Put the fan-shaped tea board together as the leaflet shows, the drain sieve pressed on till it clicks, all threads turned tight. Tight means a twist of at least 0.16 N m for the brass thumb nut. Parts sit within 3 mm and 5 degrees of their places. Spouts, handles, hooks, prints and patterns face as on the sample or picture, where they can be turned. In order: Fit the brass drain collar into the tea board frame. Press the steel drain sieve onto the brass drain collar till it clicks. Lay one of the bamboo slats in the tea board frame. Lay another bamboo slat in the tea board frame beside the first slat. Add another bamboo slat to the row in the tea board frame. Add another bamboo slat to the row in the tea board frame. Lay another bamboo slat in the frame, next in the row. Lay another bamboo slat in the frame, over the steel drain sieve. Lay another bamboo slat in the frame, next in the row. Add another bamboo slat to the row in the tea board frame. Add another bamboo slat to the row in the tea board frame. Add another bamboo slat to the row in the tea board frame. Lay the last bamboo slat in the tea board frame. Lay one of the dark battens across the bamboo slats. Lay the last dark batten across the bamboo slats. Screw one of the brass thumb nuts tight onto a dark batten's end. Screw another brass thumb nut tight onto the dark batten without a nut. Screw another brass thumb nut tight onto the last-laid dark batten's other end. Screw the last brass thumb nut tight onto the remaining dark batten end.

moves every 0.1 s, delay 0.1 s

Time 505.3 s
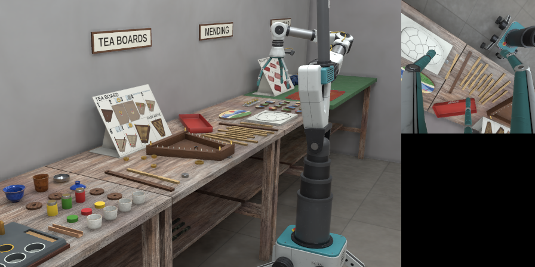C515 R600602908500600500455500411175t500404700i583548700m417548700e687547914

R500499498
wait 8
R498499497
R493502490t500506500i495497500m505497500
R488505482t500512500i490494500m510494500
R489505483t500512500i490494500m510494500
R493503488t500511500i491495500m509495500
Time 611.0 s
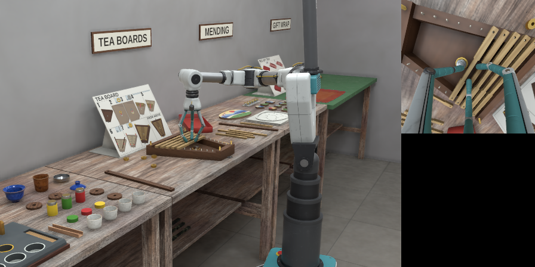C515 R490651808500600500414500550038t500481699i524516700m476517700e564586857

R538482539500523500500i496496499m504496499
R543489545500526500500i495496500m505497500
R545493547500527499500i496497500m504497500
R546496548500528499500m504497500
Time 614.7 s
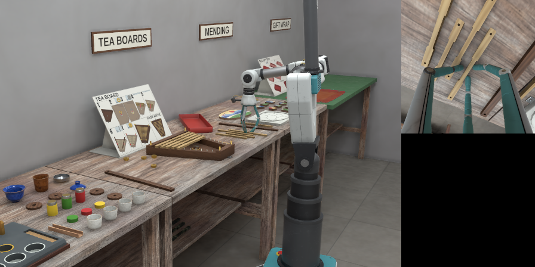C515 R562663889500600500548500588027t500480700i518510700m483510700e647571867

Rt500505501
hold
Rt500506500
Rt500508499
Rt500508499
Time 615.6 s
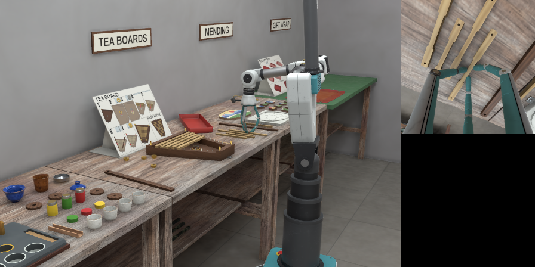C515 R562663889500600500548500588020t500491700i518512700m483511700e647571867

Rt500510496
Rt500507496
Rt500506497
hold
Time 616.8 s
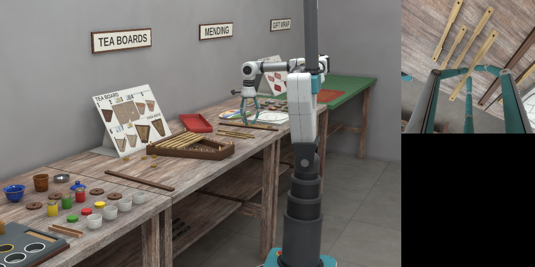C515 R561651888500600500544500590020t500494699i518514700m483514700e648570866

R468485458500477500500
R466491456500476500500
R466495456500476500500
R465497455500476500500
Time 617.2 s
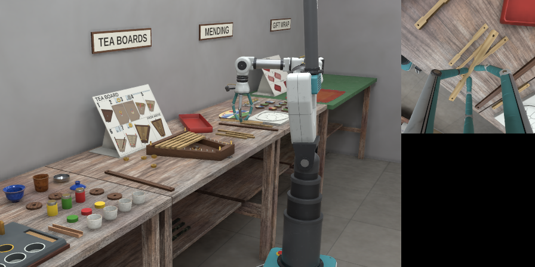C515 R551645875500600500519500598020t500494699i518514700m483514700e640573869

R465498455500476500500
R465499455500476500500e461508507
R466499455500476500500
R466498455500477500500
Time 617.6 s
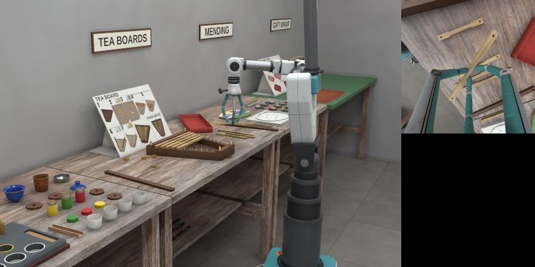C515 R539644860500600500491500600020t500494699i518514700m483514700e627576871

R466498455499477500500
R466499455499477500500
R465499455500476500500
R465499455500476501500
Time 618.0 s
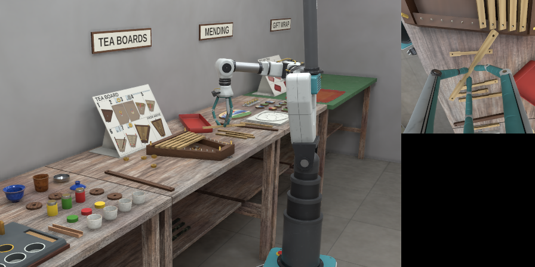C515 R528644845501600500465500594020t500494699i518514700m483514700e612579872

R465498455500476501500
R466498455500476501500
R466499455500476500500
R466500455500476500500
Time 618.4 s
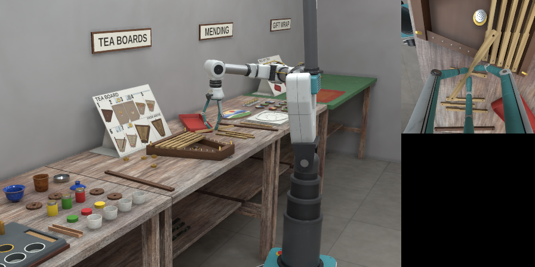C515 R516644831500600500440500580020t500494699i518514700m483514700e595582870

R466500455500477500500
R466501456500477501500e453502482
R467502457500478501500
R471506462500484501500
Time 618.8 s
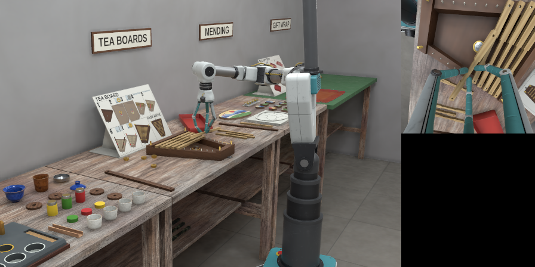C515 R503645814500600500419500558020t500494699i518514700m483514700e573584863

R477511469
R486513480
R494513490
R499508496
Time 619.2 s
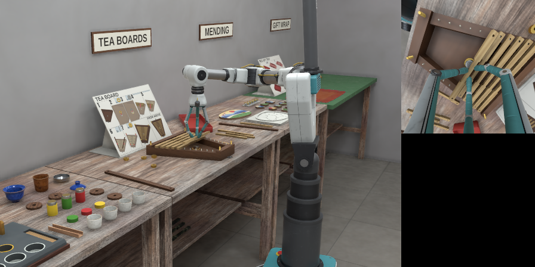C515 R496648805500600500413500549020t500494699i518514700m483514700e566585858

hold
hold
hold
hold
hold
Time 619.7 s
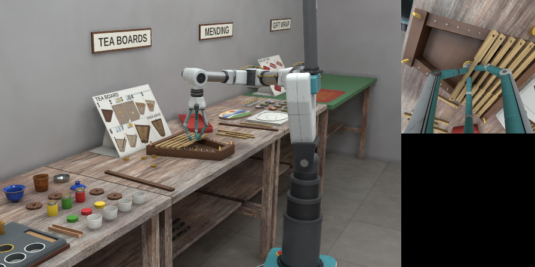C515 R496650804500600500413500549020t500494699i518514700m483514700e566586858

hold
R501500499
R501501498500499500500
R501503498
R501504498
R500505499
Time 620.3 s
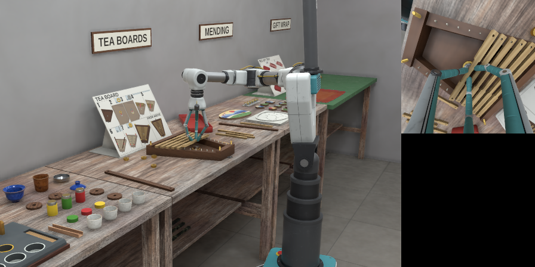C515 R496651804500600500413500548020t500494699i518514700m483514700e566586858

R500505499
R500505499
R501504499
R501503499
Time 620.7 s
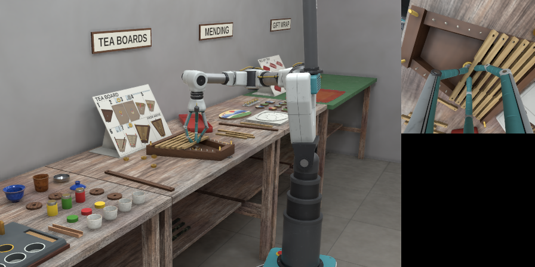C515 R496654804500600500412500548020t500494699i518514700m483514700e566588858

hold
hold
hold
hold
R500499499t500499500i500498500m500498500
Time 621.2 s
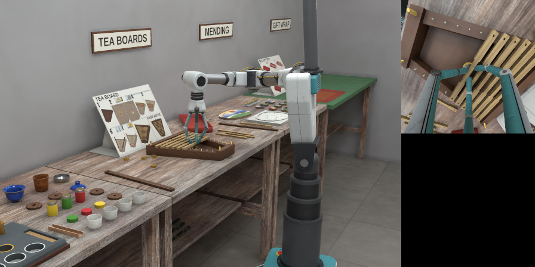C515 R496654804500600500412500548020t500494699i518514700m483514700e566588858

Rt500501500i500500501m500500501
Rt500499500i501501500m499501500
R500499499i502501500m498501500
Rt500498499i503501499m497501499
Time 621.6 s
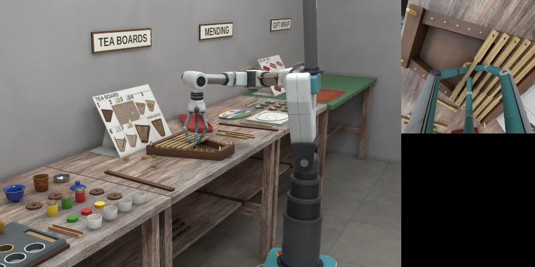C515 R496654804500600500412500548023t500493699i518515701m482514700e566588858

Rt500498500i503501500m497501500
Rt500497500i503502500m496502500
Rm497503500
R500495499t500500499i501501500m498502500
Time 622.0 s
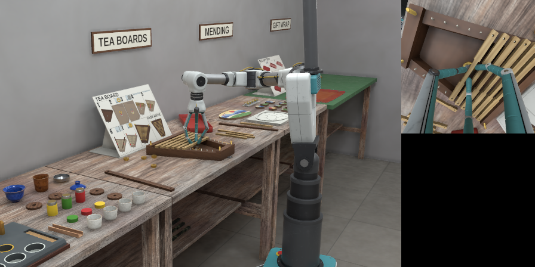C515 R496654804500600500412500548029t500489699i521515700m479515700e566588858

R500487499t500501500
R505479507500504500500i500501500
R514474520500512500500t500498500i499499500m501500500
R523476535500521500500t500493500i498497500m502497500
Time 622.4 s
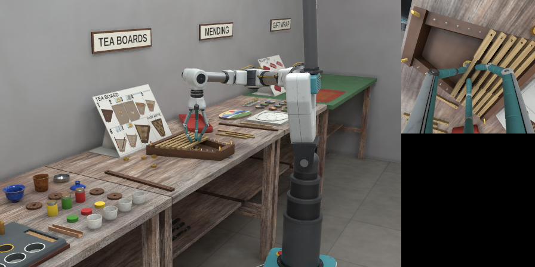C515 R496650805500600500414500550030t500490699i521516700m478516700e566587858

R531482547500527500500i497495500m503496500
R534489553500530500500t500495501i496496500m504495500
R536494555500531499500i496496500m504496500
R536496555500531499500m504497500
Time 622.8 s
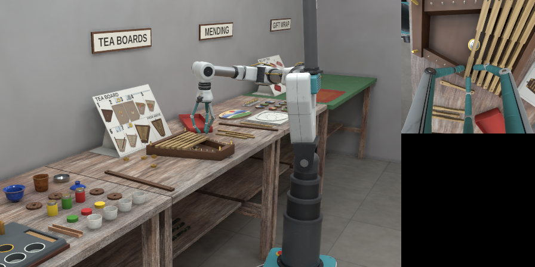C515 R507645824499600500436500577026t500482700i517510700m482511700e584583867

R536497556501531499500
R536498556501532500500m501499500
R536499556501532500500
R536498556500532500500
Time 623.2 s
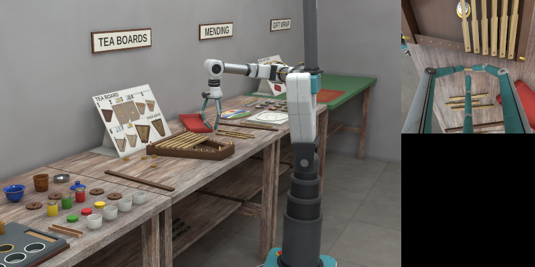C515 R517644841500600500464500593023t500482700i516509700m485509700e598582871

R537498556500531500500
R537499556500531500500
R536499556501531500500
R536500556501531499500
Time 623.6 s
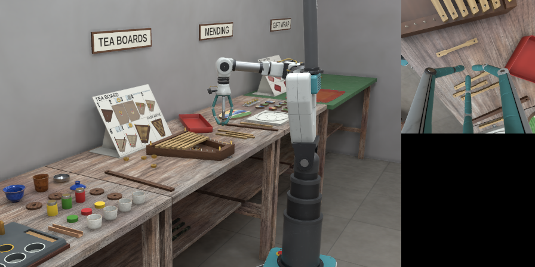C515 R529644860499600500500500600023t500482700i516509700m485509700e615579872

R536502556501531499500
R534507553500530500500
R532513549500529500500
R526520539501522500500
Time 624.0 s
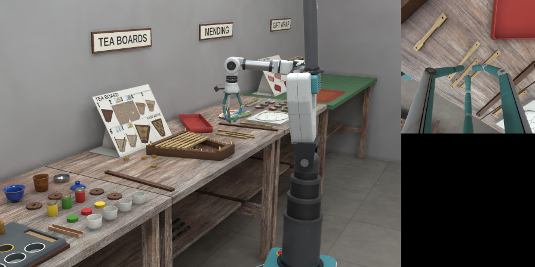C515 R540646879500600500535500594023t500482700i516509700m485509700e628576871

R518525527501513500500
R510525514
R505521506
R502514501
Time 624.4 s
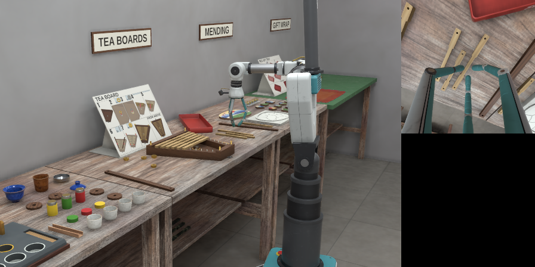C515 R546654889500600500549500587023t500482700i516509700m485509700e633576870

hold
hold
hold
hold
hold
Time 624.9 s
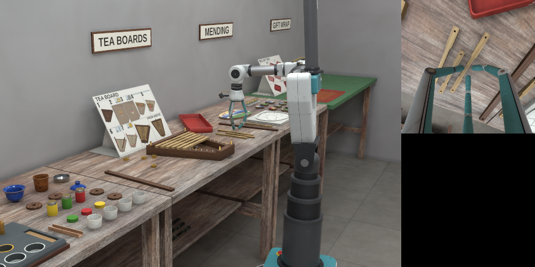C515 R546657889500600500549500587023t500482700i516509700m485509700e633576870

R500503498
R500508498500501500500
R500511498
R501512499
R501510499
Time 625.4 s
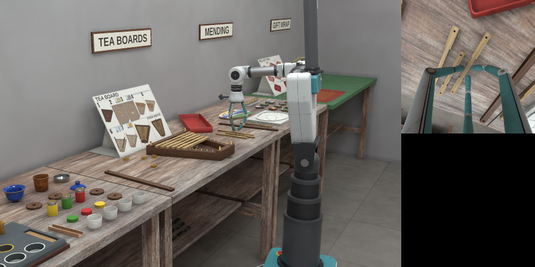C515 R546660889500600500550500587023t500482700i516509700m485509700e633576871

R501508499
hold
hold
hold
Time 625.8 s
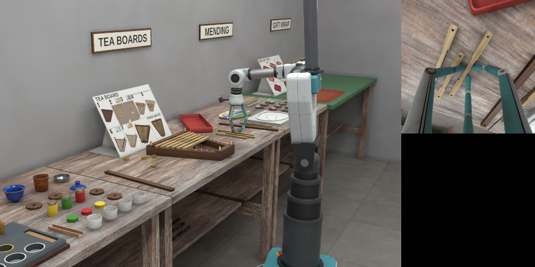C515 R546663889500600500550500587023t500482700i516509700m485509700e633577871

hold
Rt500506500
hold
Rt500507500
Rt500505500
